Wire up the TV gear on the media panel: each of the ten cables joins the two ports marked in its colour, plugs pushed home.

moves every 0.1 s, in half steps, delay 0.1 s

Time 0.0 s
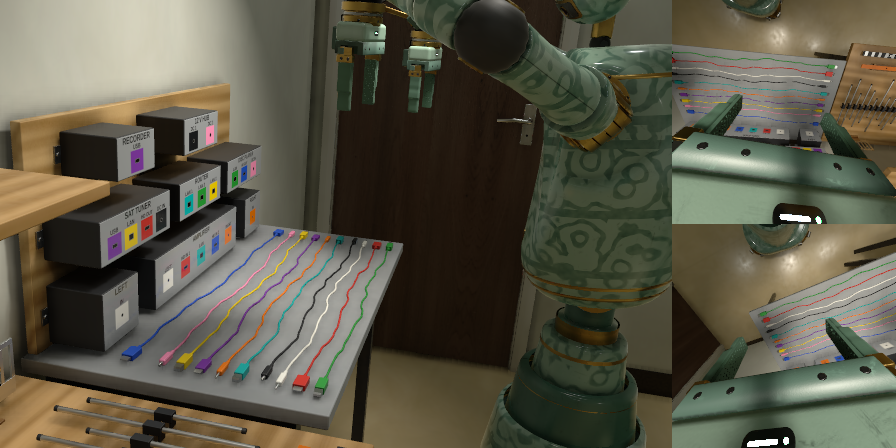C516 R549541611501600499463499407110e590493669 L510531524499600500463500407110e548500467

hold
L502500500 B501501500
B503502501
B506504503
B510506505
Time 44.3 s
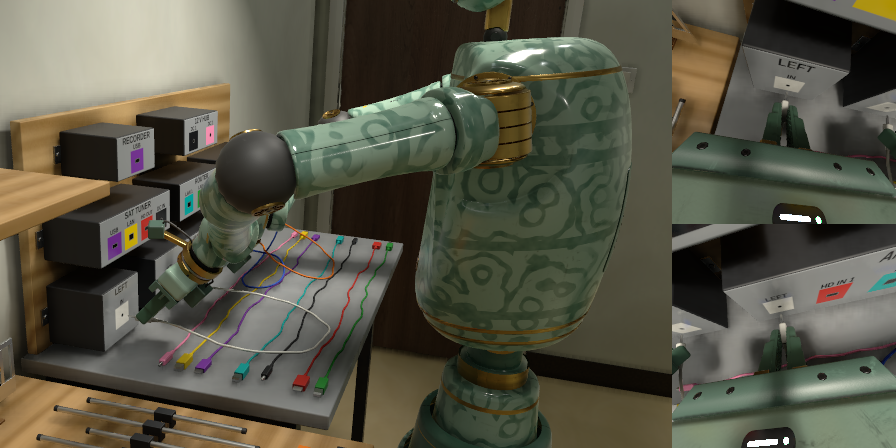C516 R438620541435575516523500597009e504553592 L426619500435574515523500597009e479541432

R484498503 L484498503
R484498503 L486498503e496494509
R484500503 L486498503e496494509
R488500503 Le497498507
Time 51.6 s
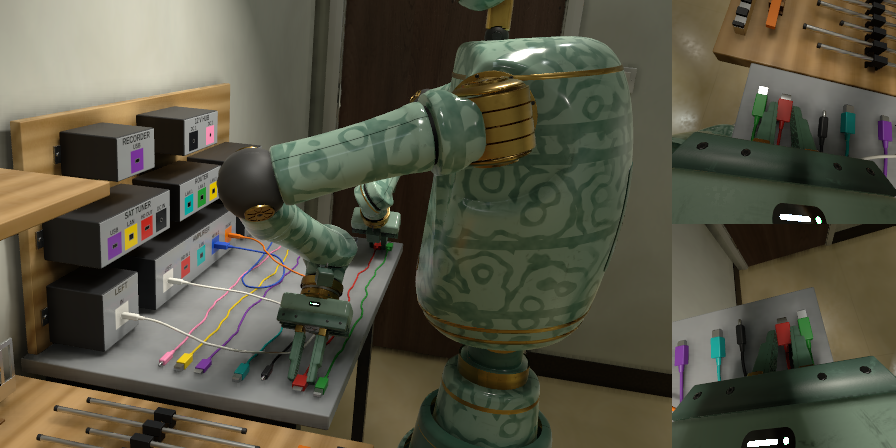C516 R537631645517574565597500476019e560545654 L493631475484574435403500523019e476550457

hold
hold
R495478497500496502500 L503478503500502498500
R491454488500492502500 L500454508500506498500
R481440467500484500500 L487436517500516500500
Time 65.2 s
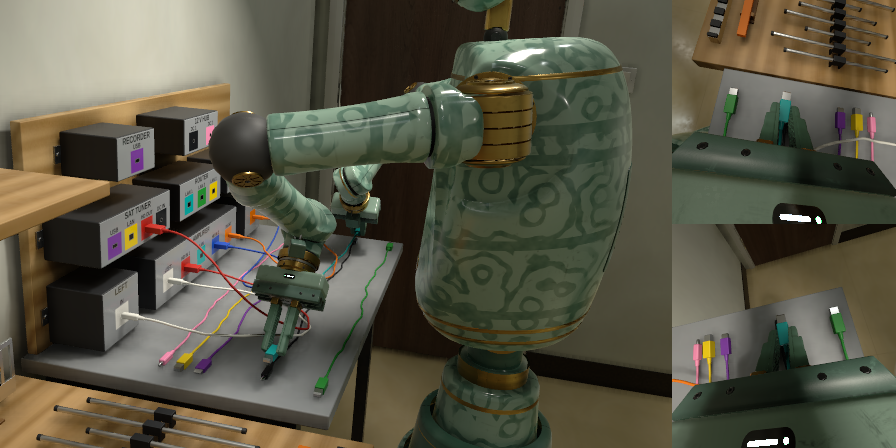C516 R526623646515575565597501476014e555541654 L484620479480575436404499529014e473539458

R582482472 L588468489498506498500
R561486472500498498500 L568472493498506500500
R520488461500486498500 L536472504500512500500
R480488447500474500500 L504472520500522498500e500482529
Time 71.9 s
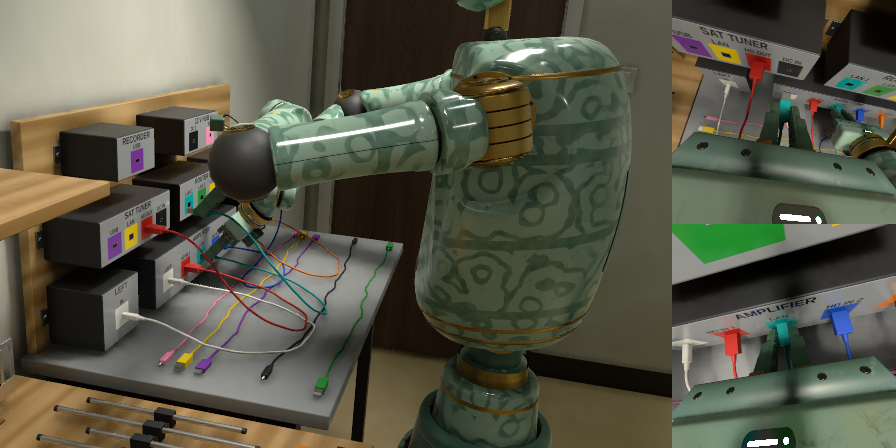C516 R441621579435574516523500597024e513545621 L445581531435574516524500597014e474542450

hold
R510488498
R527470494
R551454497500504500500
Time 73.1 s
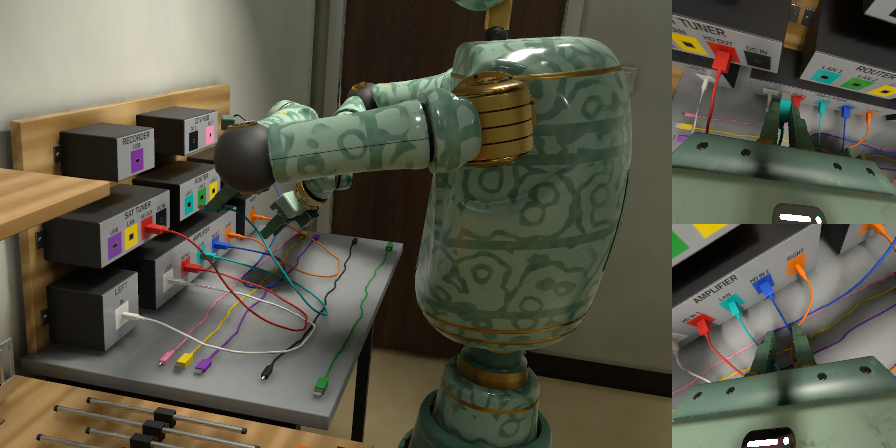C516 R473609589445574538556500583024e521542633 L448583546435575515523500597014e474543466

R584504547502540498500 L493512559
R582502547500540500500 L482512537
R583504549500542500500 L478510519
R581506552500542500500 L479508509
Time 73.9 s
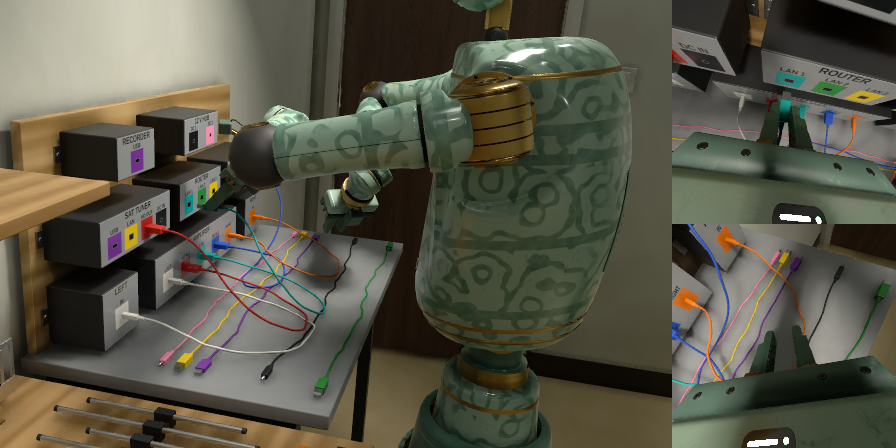C516 R508611610474574562592500538024e529541641 L443588561435574516524500597014e476546480

R575510559500540498500
R573510560500540498500
R573508560500540500500
R572508558502540500500
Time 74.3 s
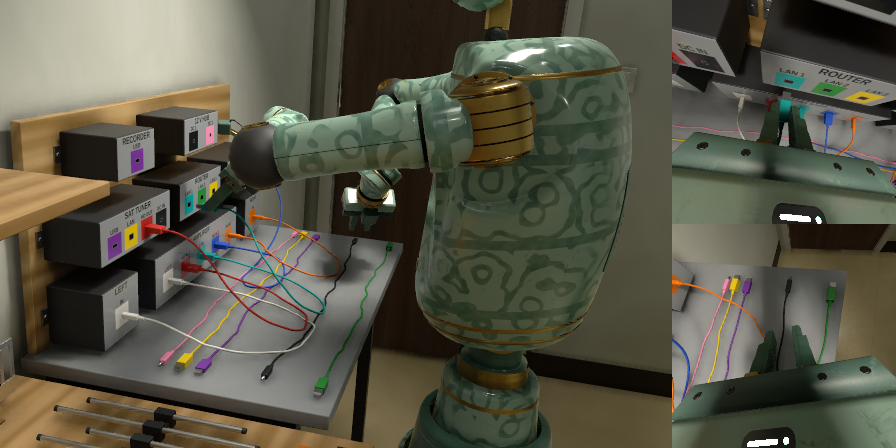C516 R524613622493575566600500510024e540539648 L443588561435574516524500597014e476546480

R570508556502538500500
R560506548500532500500
R547506535500524500500e566504520
R529504522500516498500e547510510
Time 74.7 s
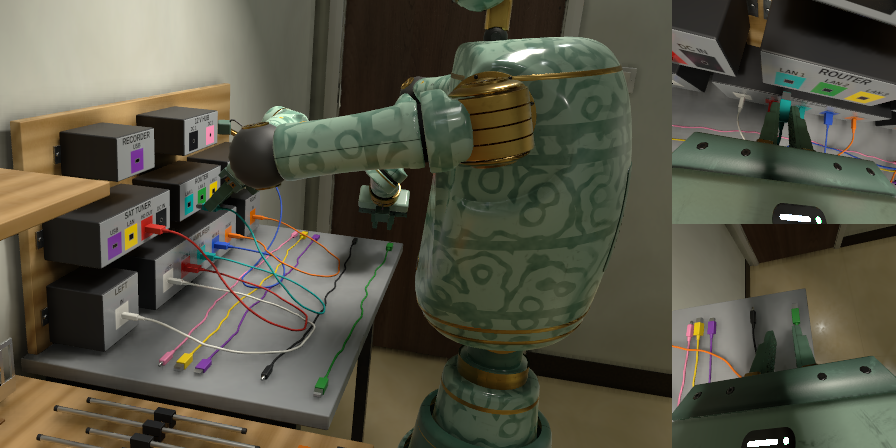C516 R538614633511575566598501483024e555537655 L443588561435574516524500597014e476546480

R512500510
hold
hold
hold
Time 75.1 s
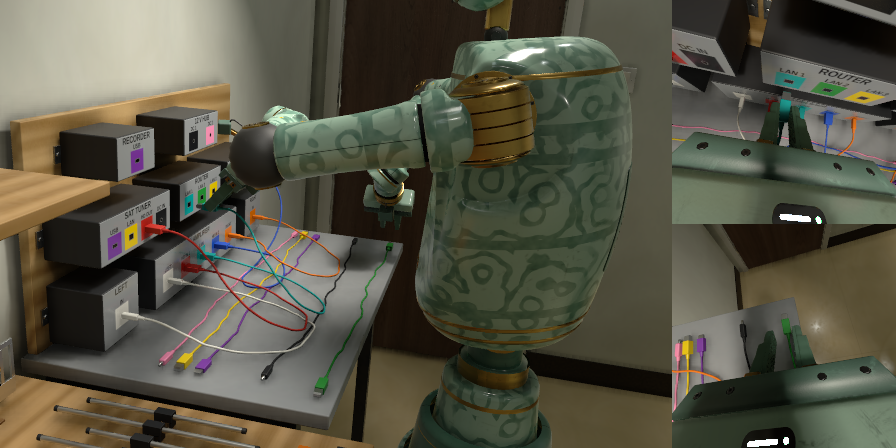C516 R542615636516575565597500476024e562539656 L443588561435574516524500597014e476546480

hold
L492500502500500502500
L480500504500498502500
L479500505
L479498505
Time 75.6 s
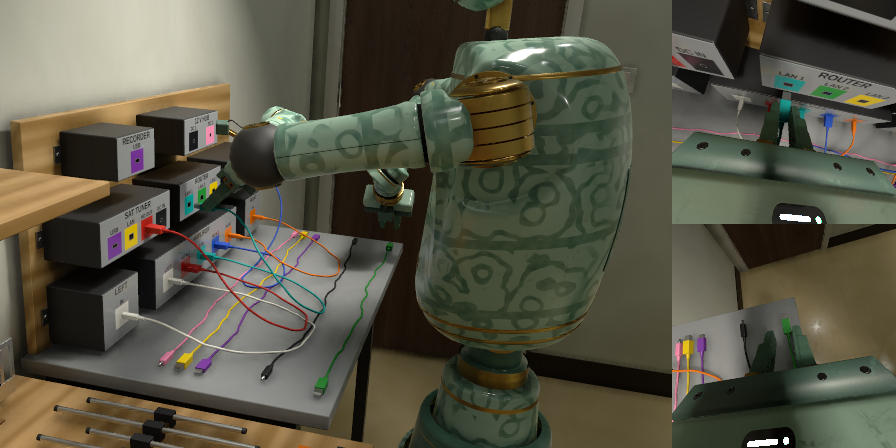C516 R542615636516574565597500476024e561539656 L441588562434574516523500597014e476546481

L480498502
L482498502
hold
hold
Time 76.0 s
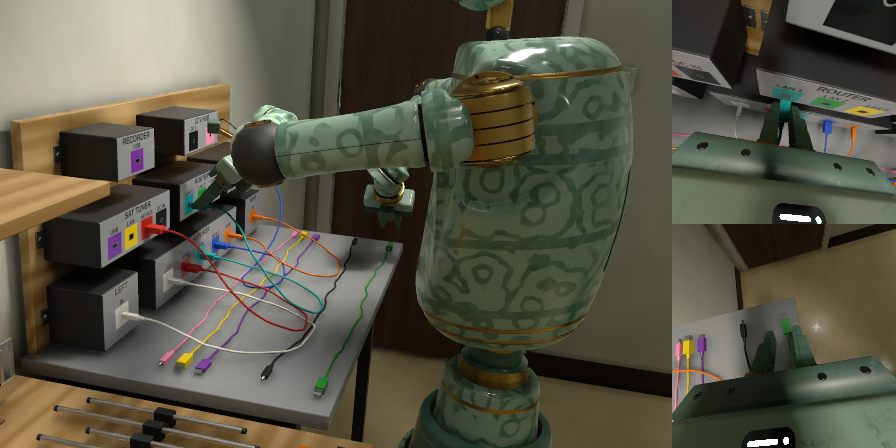C516 R542615636516575565597500476024e561539656 L438588562435574516523500597014e476545482

hold
hold
L486498503
L479498505
L473500506502500508500
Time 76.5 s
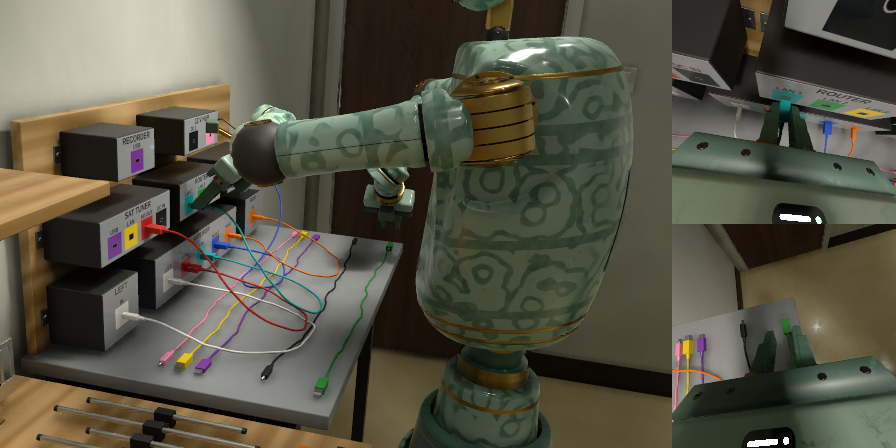C516 R542615636516574565597500476024e561539656 L437588563435575515523500597014e476545482

L471500506503500512500
L475498506501496504500
L477498505500494498500
R497502503500500500500 L476498503500502500500
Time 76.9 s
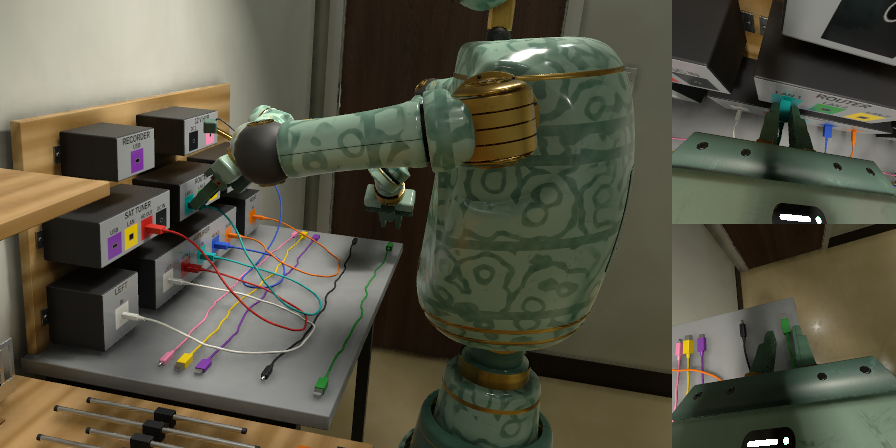C516 R543615636516574565597500476024e561539656 L436588563435574515522500598014e477545483

L476498503502508502500
L484498502503504505500
L492498502504498507500
L498498500
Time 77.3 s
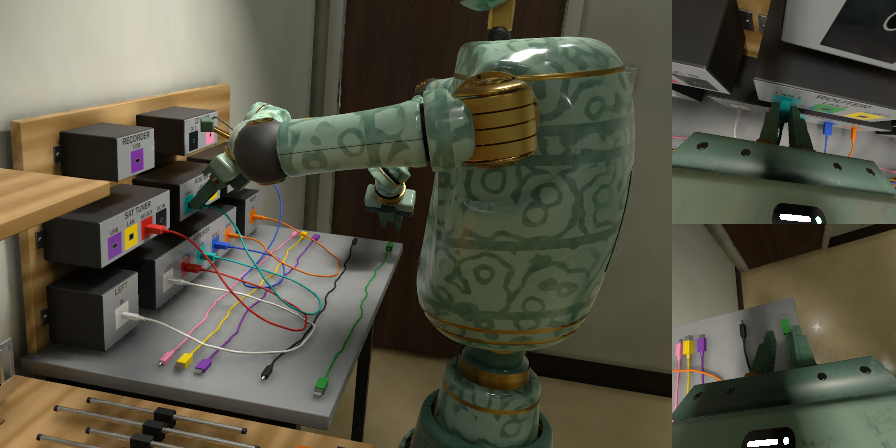C516 R543615636516574565597500476024e562539656 L436587563436576516524500597014e476545483

L504498499
hold
hold
hold
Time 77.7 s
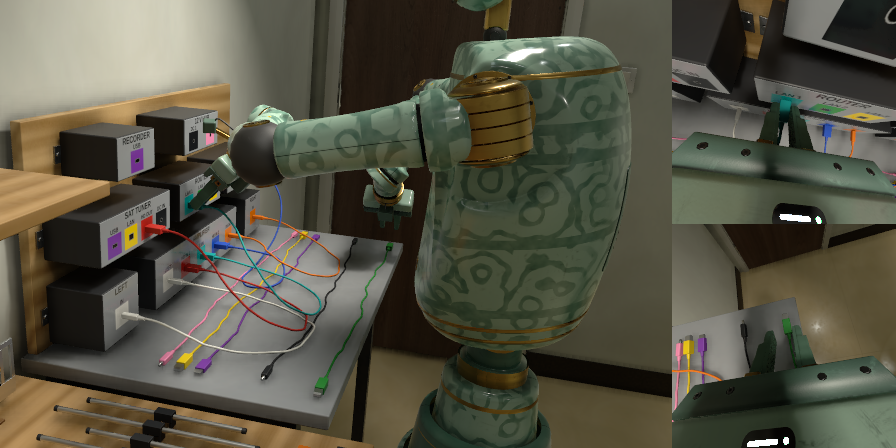C516 R542615636516574565597500476024e561539656 L436588563435574516523499597014e476545482

L504498499498500502510
hold
L504498499500500500500
hold
hold
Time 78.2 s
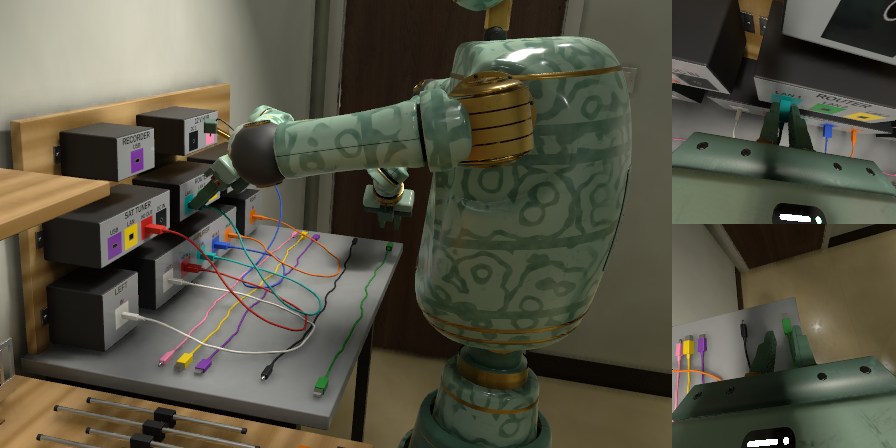C516 R542615636516574565597500476024e561539656 L436588563434574516523500597014e476545482

hold
hold
hold
L510488498
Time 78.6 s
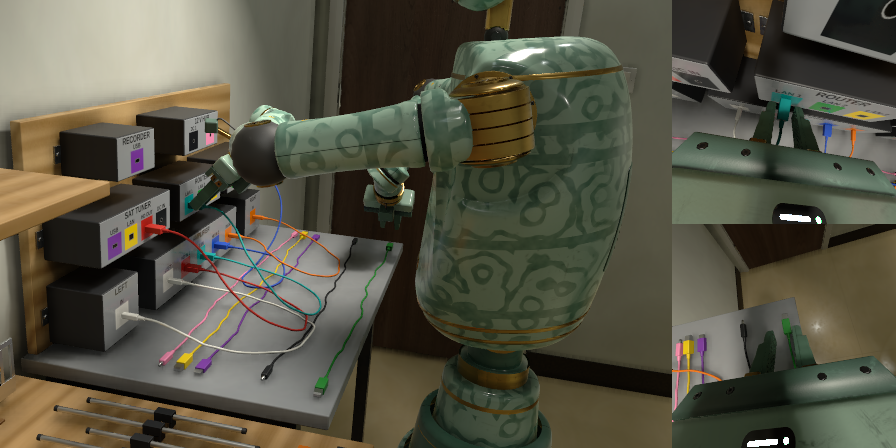C516 R542615636516574565597500476024e562539656 L436587563434574516523500597024e476545482

L527470494
L545458482500494500500
L562456464500486500500
L566474448500476500500
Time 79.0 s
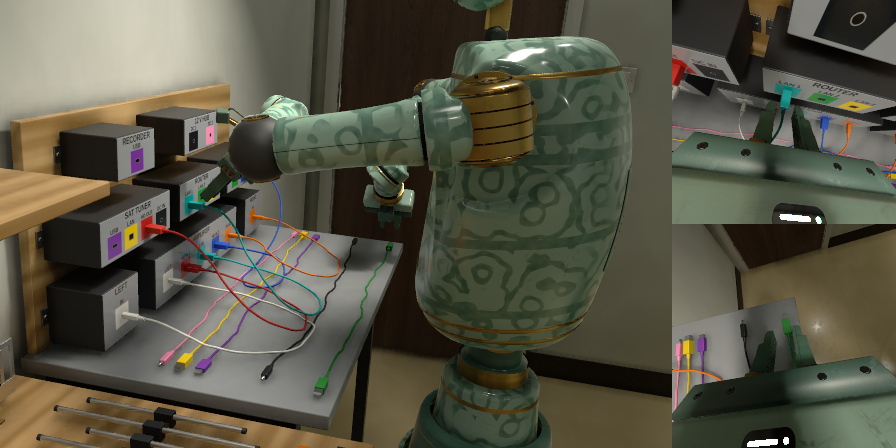C516 R542615636516574565597500476024e561539656 L443581560434574514520500598024e476543481

L558502438498468500500
L548524432498462498500
L546532428498460498500
L548532428500460498500
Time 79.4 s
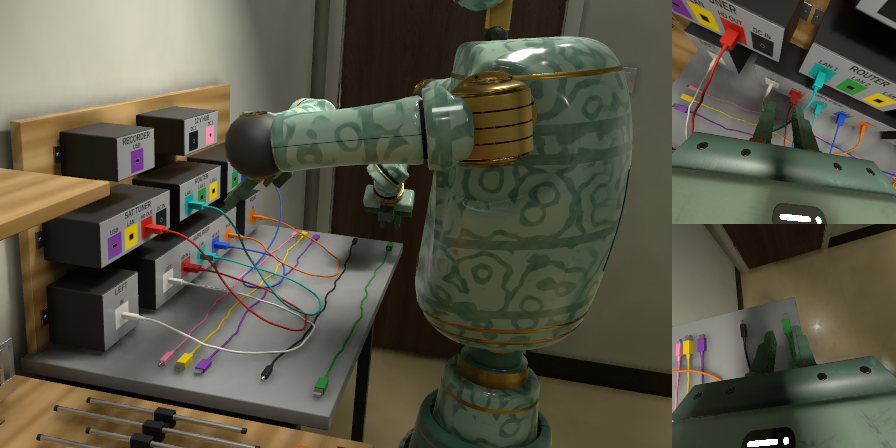C516 R542615636516574565597500476024e561539656 L455582547432574498497499600024e475542478

L548532428500460500500
L548532428498460500500
L548532430498460498500
L550532430498458498500
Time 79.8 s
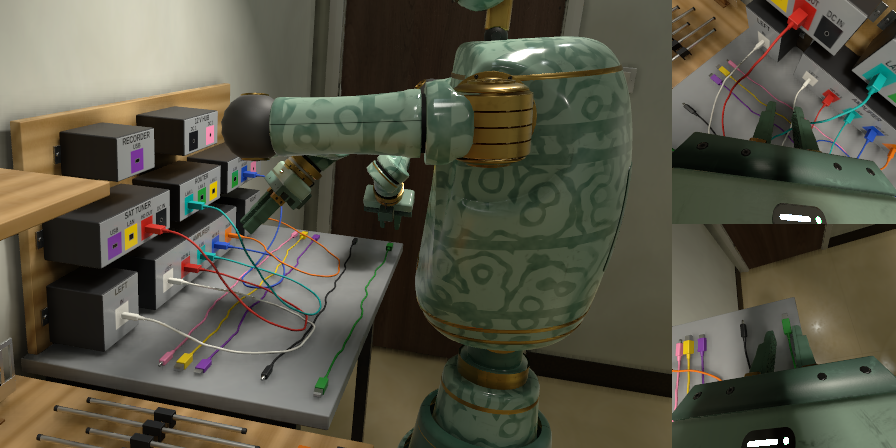C516 R542615636516574565597500476024e561539656 L465589532435574480470499595024e474535478

L550532428498458498500
L550532428500460498500
L552532429500460498500
L552532429498460500500e502494508
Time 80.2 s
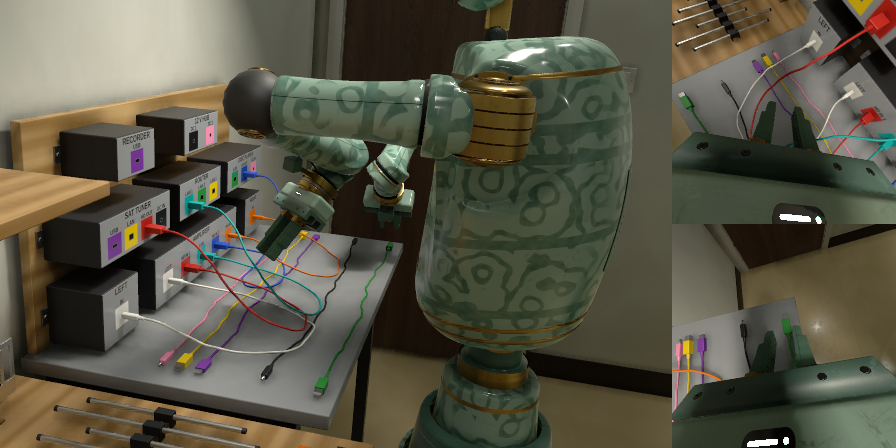C516 R542615636516574565597500476024e561539656 L475597517444574463444499583024e474528480

L552532431498458500500
L552532431500458498500
L552530431500460498500
L553530433500460498500
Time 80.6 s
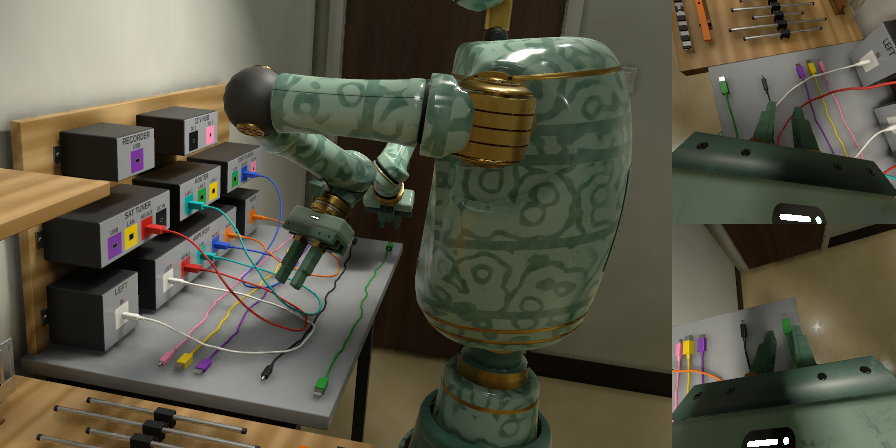C516 R542615636516574565597500476024e561539656 L486604503457574448422499563024e474527480

L553532433500460498500e498522480
L553532435500462500500e495528470
L551530435500464500500e497530466
L544524447500468500500
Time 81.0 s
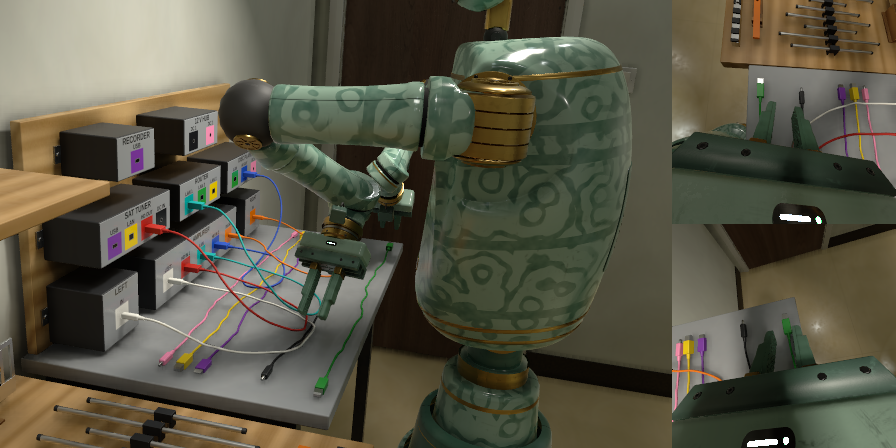C516 R542615636516574565597500476024e562539656 L497611488474574439408499539024e473531476

L534518460500474498500
L521512475500484498500
hold
hold
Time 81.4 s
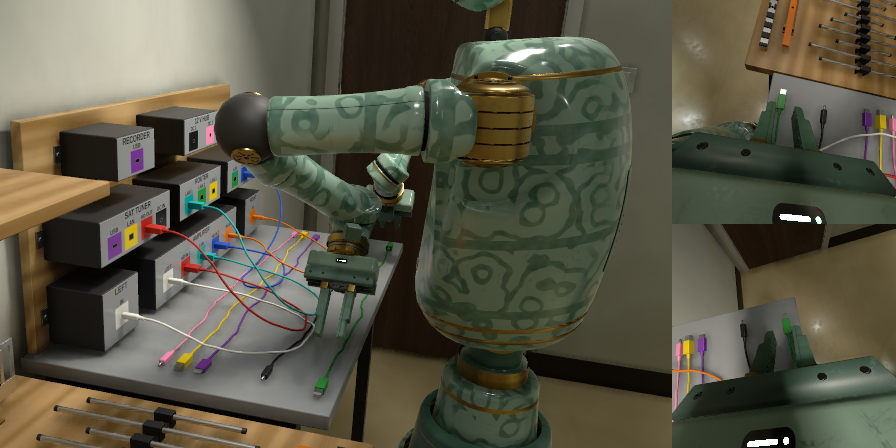C516 R542615636516574565597500476024e562539656 L503614481484574435403500523024e472535470

hold
hold
R505522511 L500514490
R508546525 L498532480
R509560531 L494546475
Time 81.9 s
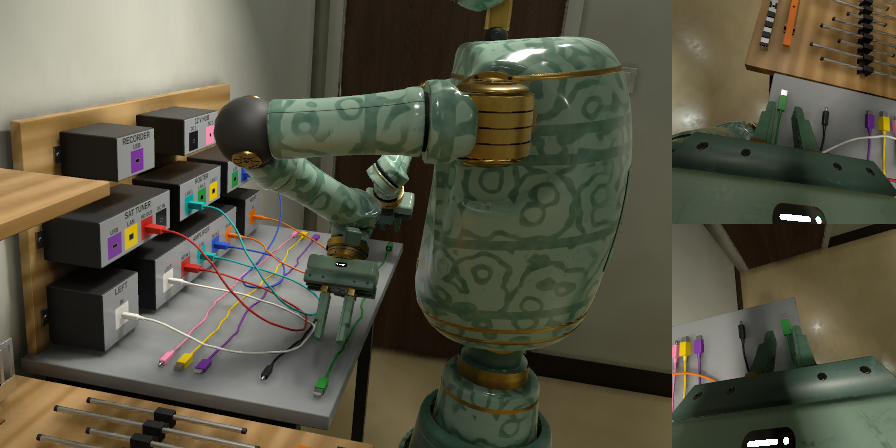C516 R543618638516574565597500476024e562539656 L503617479485574435403500523024e472536470

R508560529e516526498 L494550473e507546468
R506550519e512524497 L495548477e508544470
R504536509 L496540482e510536479
R501518504 L499530488
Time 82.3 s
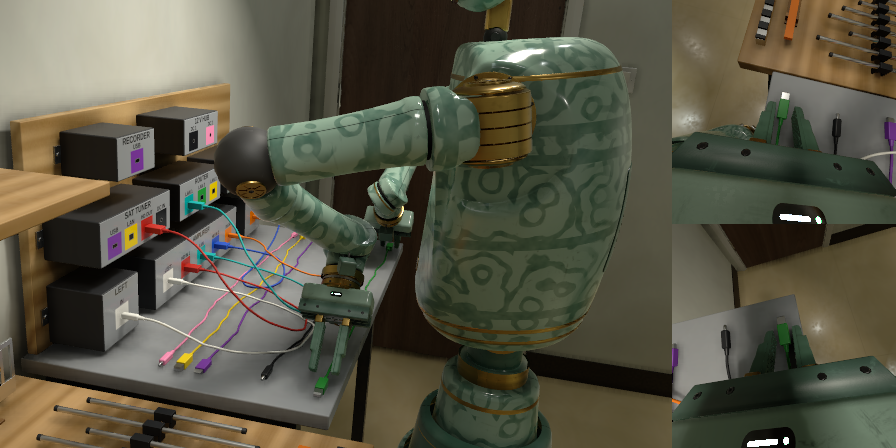C516 R544630643516574565597500476024e565545656 L502627474485574435403500523024e474545463

L501524494
R502504500 L500514498
hold
hold
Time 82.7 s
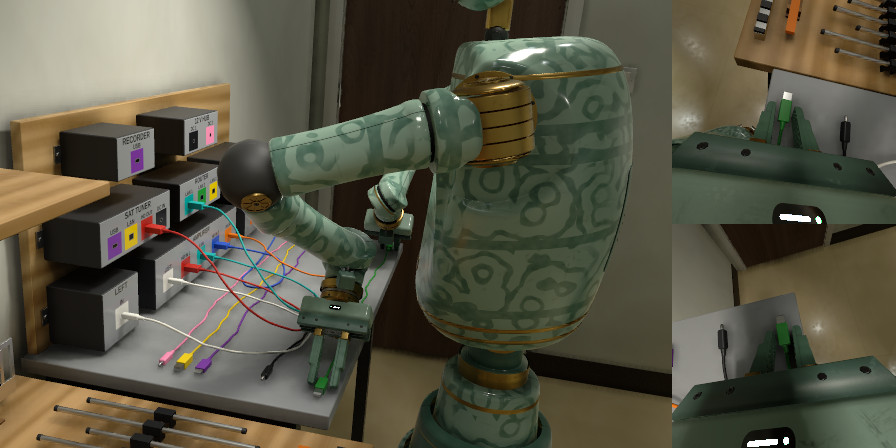C516 R544631644516574565597500476024e564545655 L501631473484574435403500523024e475549462

R500504500498500500476 L500502500500500500476
hold
hold
hold
hold
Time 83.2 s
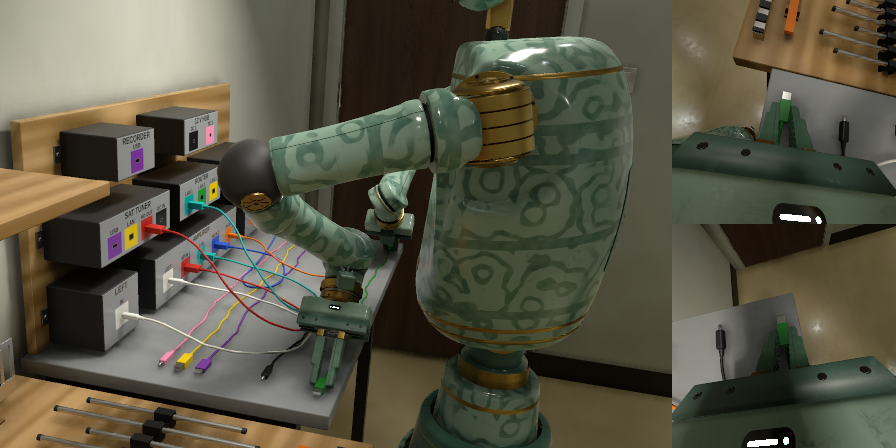C516 R545631643517574565597499476014e564545655 L501631473484574435403499524014e475548462

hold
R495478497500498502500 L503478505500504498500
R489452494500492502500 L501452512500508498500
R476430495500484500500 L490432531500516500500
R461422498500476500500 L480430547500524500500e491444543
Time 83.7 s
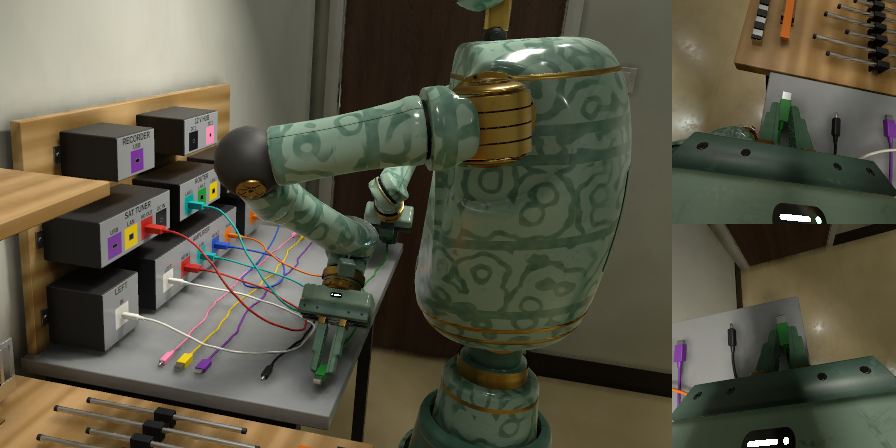C516 R543625643513575565598500480014e566543656 L501624475481574436404500528014e474545464

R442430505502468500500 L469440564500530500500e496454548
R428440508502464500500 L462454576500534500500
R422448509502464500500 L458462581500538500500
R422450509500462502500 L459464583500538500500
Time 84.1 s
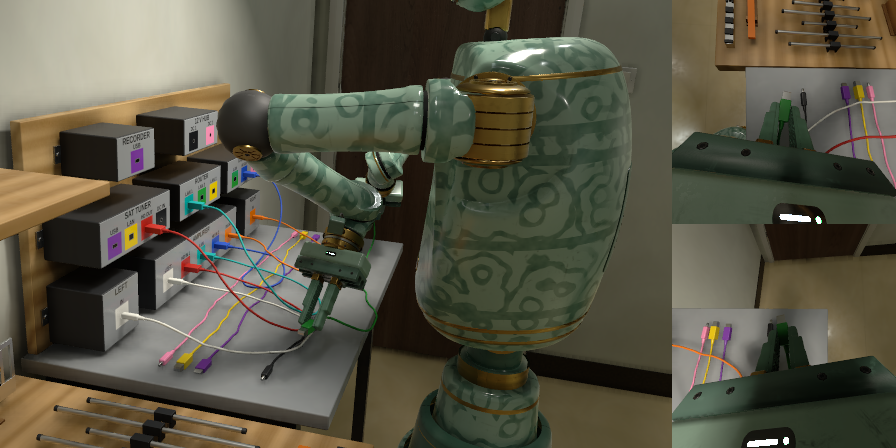C516 R530611644498575567600499504014e570538658 L494612490467574442413500549015e473534474

R422448509500462502500 L461464582500538500500e506482536
R424448507500462502500 L460464580500538502500
R424450507500462500500 L459466581502538502500
R426450506500462500500 L459466583502538500500
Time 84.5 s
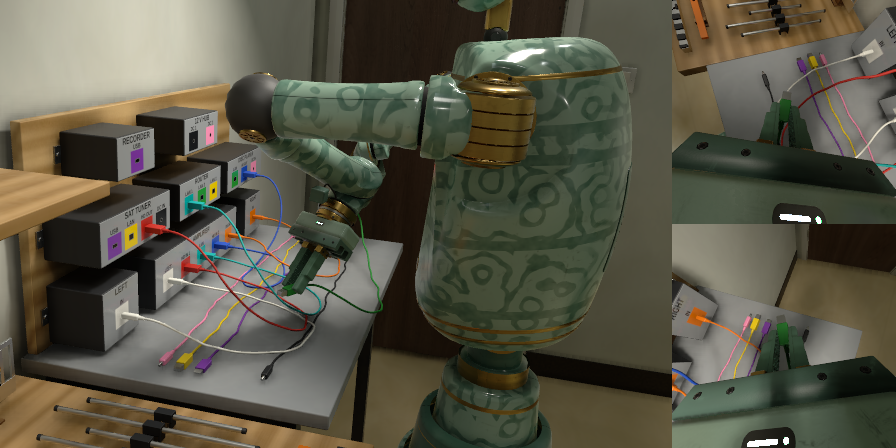C516 R513600646479575563595500531014e571534658 L486604507452574453430500572014e474529482

R426450506500462500500 L461464582500538500500e503502512
R426450506500462500500 L463464582500538502500e505512511
R427452504500462500500 L463464582502538502500
R428452500500462502500 L461464582502538500500
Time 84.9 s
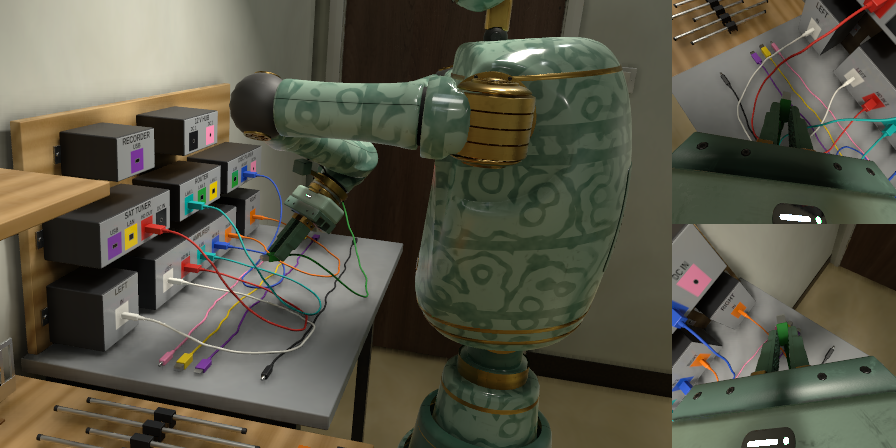C516 R497590648463575555583500556014e573531658 L478597525441574468453501588014e475529486

R435460486500462502500 L461466582502538500500
R444468471500462500500 L463466582502538502500e504520507
R454478451500462500500 L463464584502538502500e504520509
R465486434500462500500e477494497 L464464586502538502500
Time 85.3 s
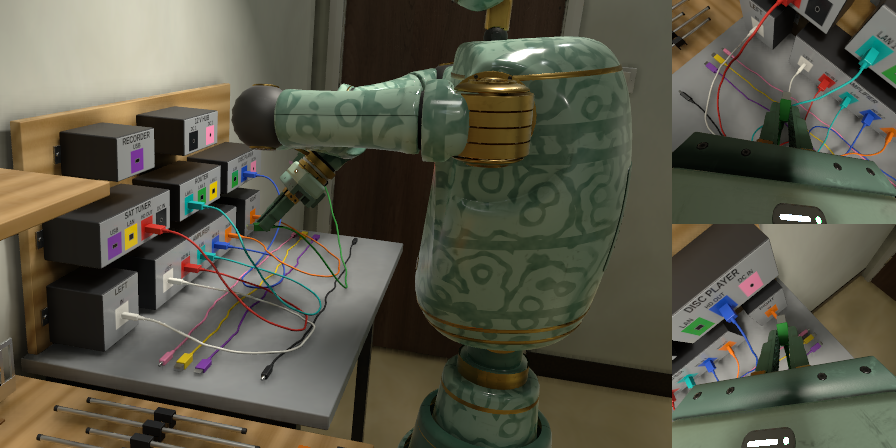C516 R483582644449575543564500577014e571529658 L470589543435574485479501598014e476533487

R473494422500464500500e473490498 L463466584502538502500
R475500415500462500500e466498493 L463470584502538502500
R467514423500462500500e464506494 L463488584502538500500
R454528441500464500500 L461506582502538500500e514540517
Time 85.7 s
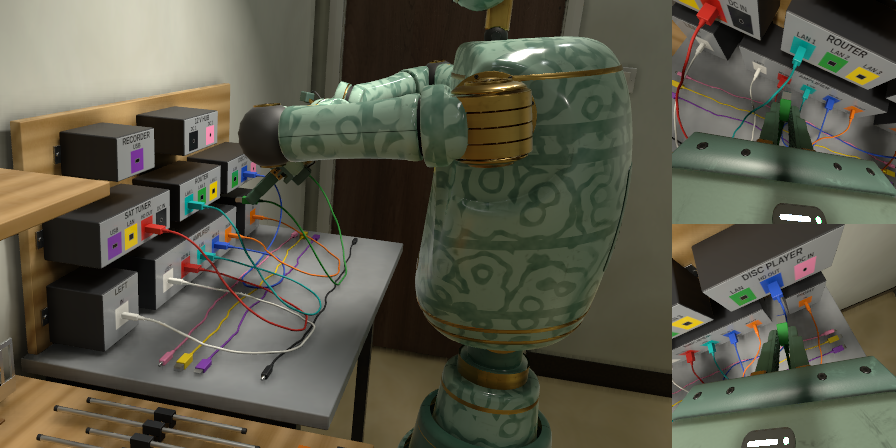C516 R476581627439574527540500592014e565528658 L462582562433575503506501600014e478540490

R441532466500474500500 L453520564502528502500
R438530487498484500500 L446522545502518502500
R449522499498492500500 L452520525502510502500
R464512506 L466514512
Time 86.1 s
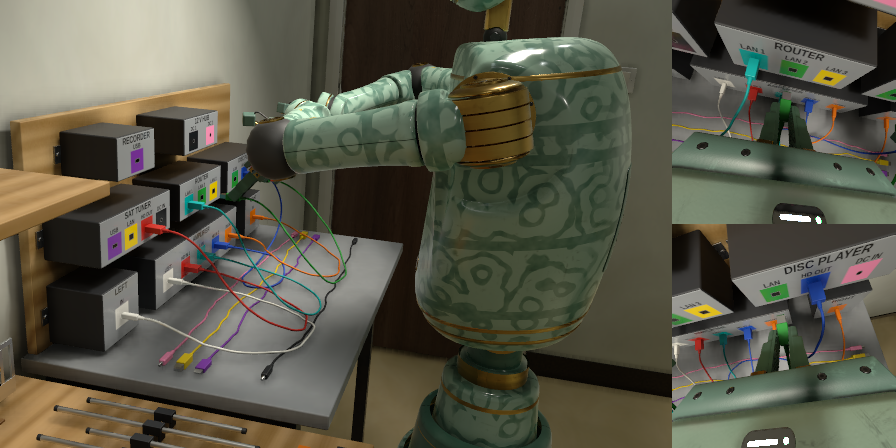C516 R464587621435575516524500597014e555530655 L451586574435575515523501597014e480545494

R477508507 L477510505
R485504505 L484506503
hold
R500500500
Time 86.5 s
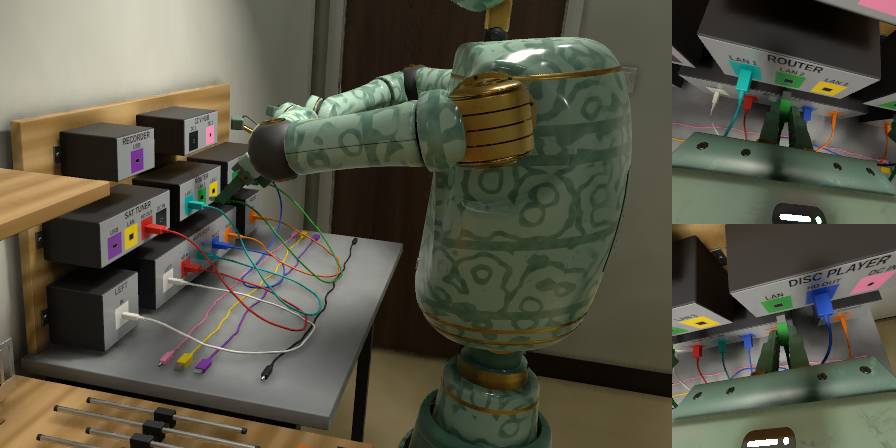C516 R459589622435575515523500597014e551531654 L447588576435574516524500597014e481546495

hold
L500500498
hold
hold
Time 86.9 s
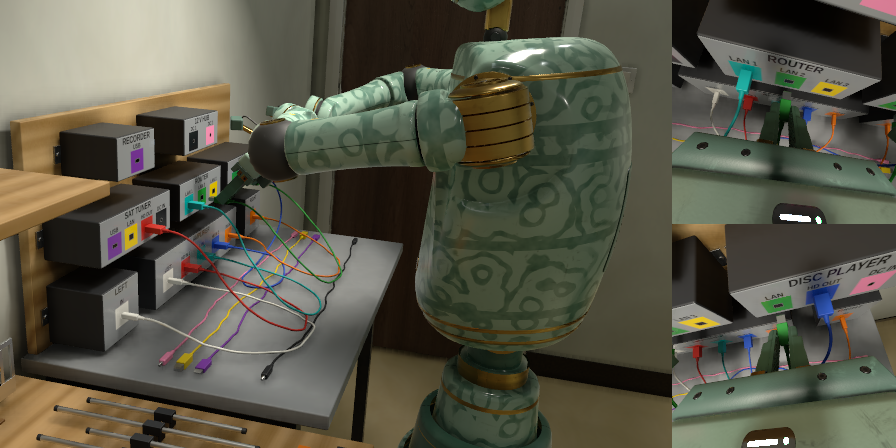C516 R459589622435574515523500597014e551531654 L447588576435574516524500597014e481546494

hold
R492496502502500500500 L492500502500498500500
R482494504 L482500504
R478496503502500500500 L479498505502498502500
R480498502 L480498504
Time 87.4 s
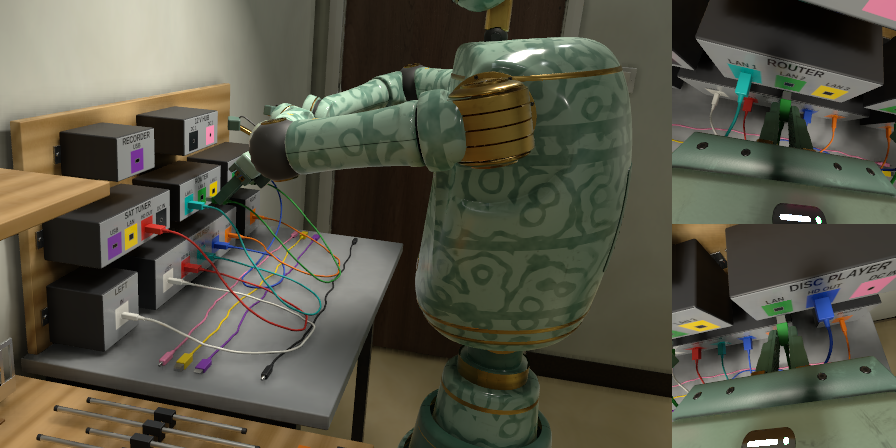C516 R457589623435575516523499597014e549530654 L445588576435574515523500597014e481546495

R484498502 L482498504
R484498503 L482498504
L486500501
hold
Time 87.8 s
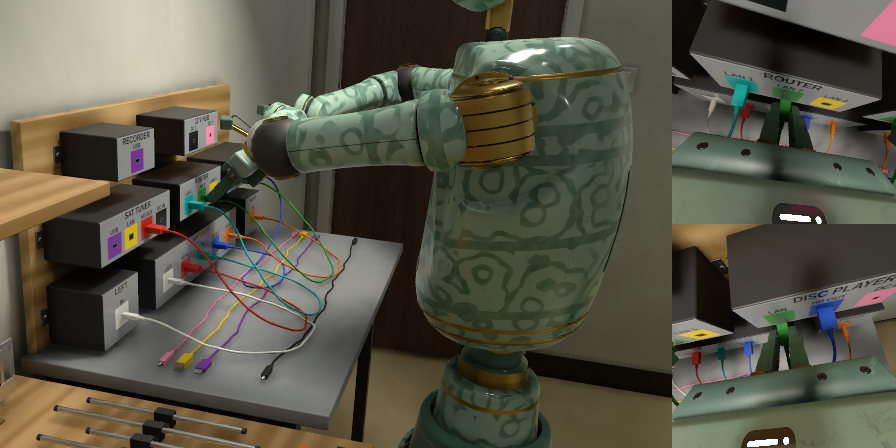C516 R454589623436575516523499597014e547531652 L441588577435574516523499597014e482545496

hold
L494500499
R492498502 L492500500
R486498503 L486500501
R479498505 L478500503
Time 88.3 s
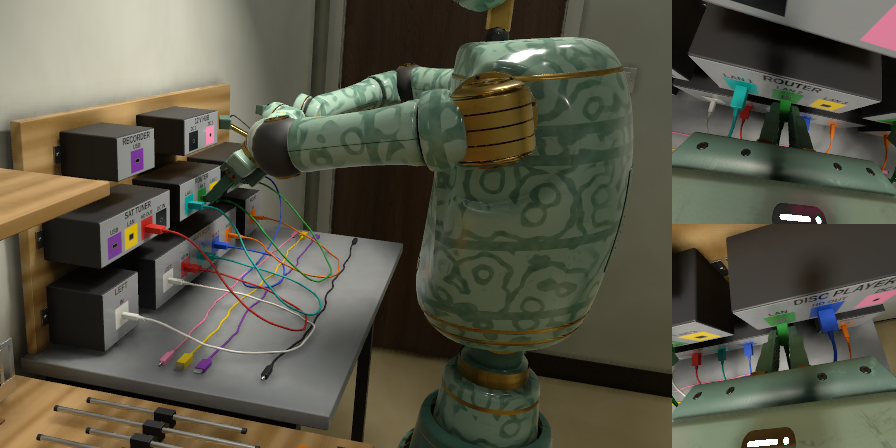C516 R453589624436575516524499597014e546531652 L441588577435574516523499597014e482545496

R473498506501500506500 L475500506501500506500
R471500506502500510500 L473500506502500508500
R473500508501496504500 L477500505500496502500
R475498508500494498500 L475498506500494498500
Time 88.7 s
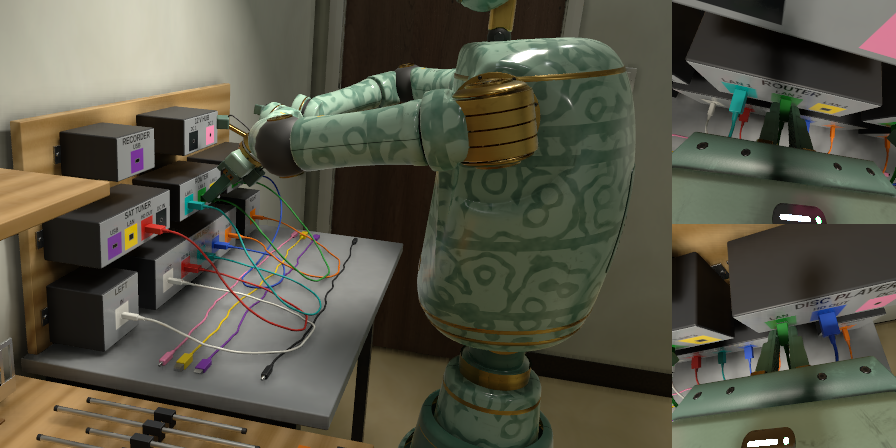C516 R452589624435574516523499597014e545531652 L440588577435574515522500597014e482545497

R475498506500502498500 L477498505500502498500
R478498503501510504500 L476500503502508502500
R484498503502504508500 L484500502503506505500
R494500501502498508500 L492500500502498508500
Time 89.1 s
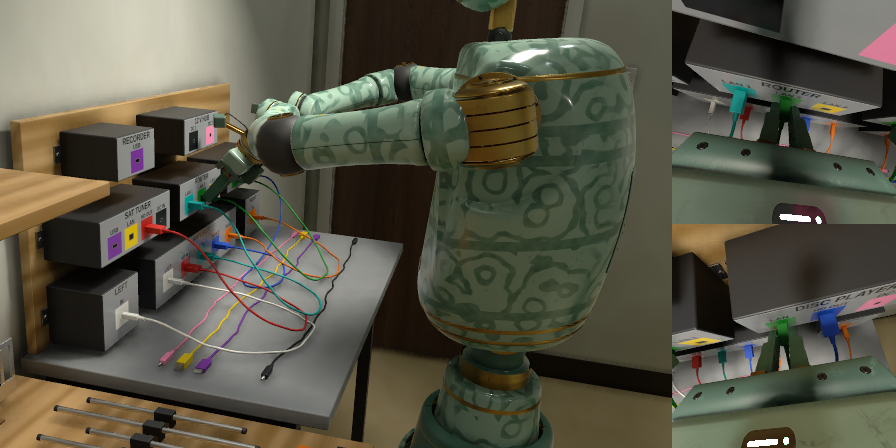C516 R452589624438577517525499597014e544530651 L440588577437576515524500597014e482545498

R500500500 L498500500
R504498499e507498503 L502500498
Re502492502 L502500498
R502498500500498502500
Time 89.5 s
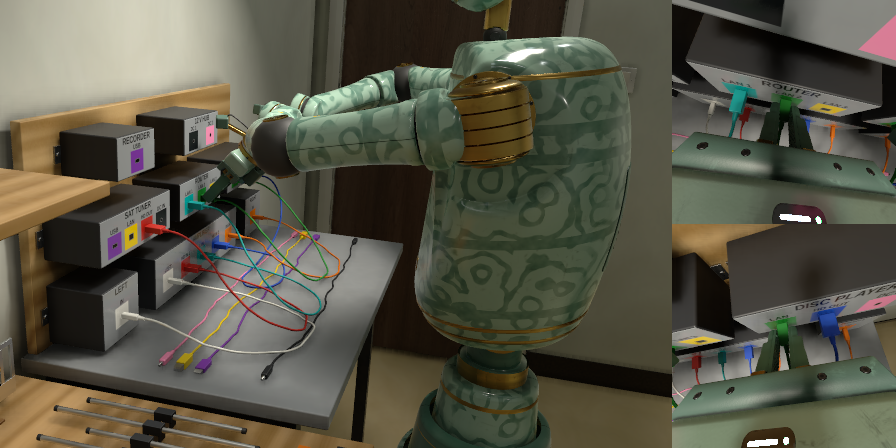C516 R452589624436575516524499597014e545530652 L440588577435574515523500597014e482545497

hold
hold
hold
hold
R502498500500500500510 L494498499
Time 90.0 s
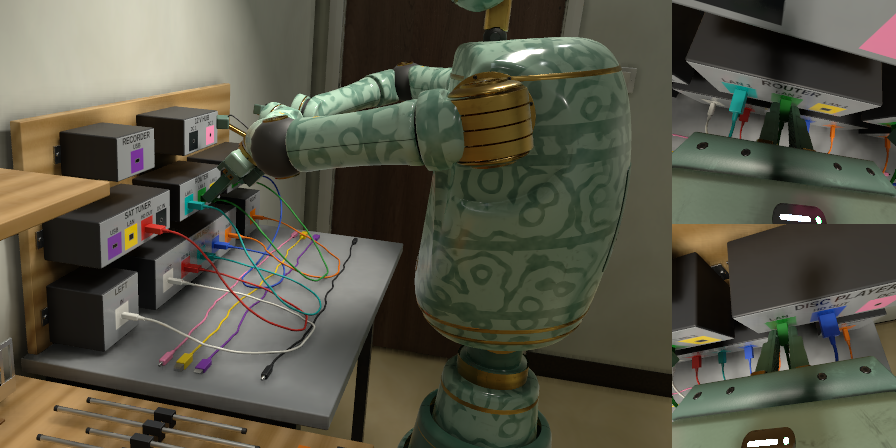C516 R452589624435575516523499597014e546530652 L440588577434574515523500597014e482545497

L484498502500500502500
L479500505501500506500
L473500506502498510500
L471500506501494504500
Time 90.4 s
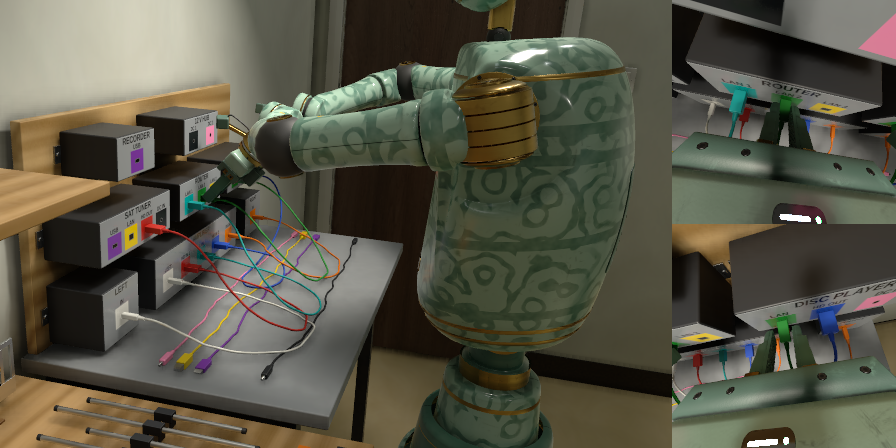C516 R453588623435575516523499597024e546530652 L440588577435574515523500597014e482545497

L471498506499492496500
L470498505502502498500
L472500502503512503500
L480500502504506507500
